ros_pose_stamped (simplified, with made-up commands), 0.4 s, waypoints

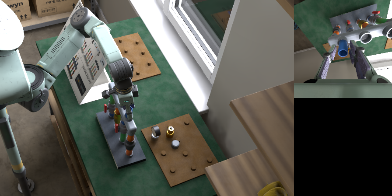R 561 -218 1045, 17 -5 -98, 28 96 0, 38. Base. Camera 121 -1113 2431, 30 53 -79, 91 -40 8
pose: {position: {x: 0.5606, y: -0.2180, z: 1.0453}, orientation: {x: 0.140, y: 0.986, z: -0.012, w: 0.086}}
gripper: {position: 0.0383}
base: {forward: 0.0000, left: 0.0000, turn_left: 0.000}

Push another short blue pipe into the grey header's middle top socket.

pose: {position: {x: 0.5626, y: -0.2134, z: 1.0753}, orientation: {x: 0.134, y: 0.987, z: -0.014, w: 0.088}}
base: {forward: -0.0002, left: 0.0002, turn_left: 0.000}
